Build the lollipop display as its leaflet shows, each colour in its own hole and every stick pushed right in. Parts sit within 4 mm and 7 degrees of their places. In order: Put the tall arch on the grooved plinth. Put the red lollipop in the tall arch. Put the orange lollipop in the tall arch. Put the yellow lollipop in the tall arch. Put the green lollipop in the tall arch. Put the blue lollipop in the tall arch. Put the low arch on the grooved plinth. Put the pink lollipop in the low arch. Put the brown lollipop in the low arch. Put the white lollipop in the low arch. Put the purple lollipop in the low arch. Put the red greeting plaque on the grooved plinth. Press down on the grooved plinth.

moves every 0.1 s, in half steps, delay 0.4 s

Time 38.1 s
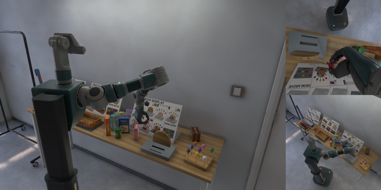C522 R509679565557574534436567462017t514530624i524561625m506562625r490543556l478542551e521574504

R496498500497502497500
R497500499492504495500
hold
R501502497
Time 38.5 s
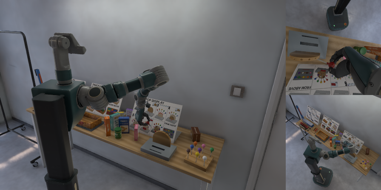C522 R509679565557575535436567462017t514530624i523562625m506562626r490543556l478542551e520574504

R506506493
R509508490499500498500
R509510490
R510514492
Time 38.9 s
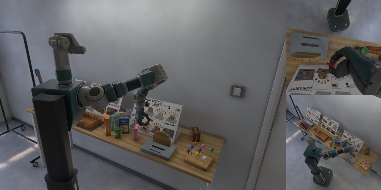C522 R510680565559574531437567461017t514530624i523562625m506562626r490543556l478542551e519573507

R510516492499500496500
R507514491498500494500
R502512495498500494500
R500508496498500494500
